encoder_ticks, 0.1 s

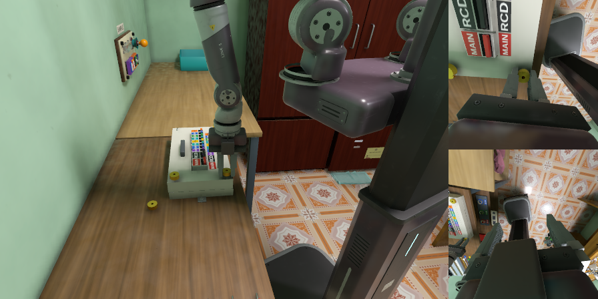R joints -8 17 -7 123 0 47 8, 388 -145 370, 0 0 -100, 0 -100 0, 94. L joints 61 18 70 105 1 -13 92, 147 343 76, -1 -1 -100, -44 -90 1, 23. Torso joints 827. Base. Camera -372 630 502, 75 -40 -52, -46 -89 2
1960,2242,1965,3448,2048,2585,2135,94,2737,2252,2850,3244,2062,1902,3097,23,827,0,0,2048

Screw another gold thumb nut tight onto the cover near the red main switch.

1960,2242,1965,3448,2048,2586,2136,94,2740,2258,2847,3243,2045,1899,2796,1,827,0,0,2048
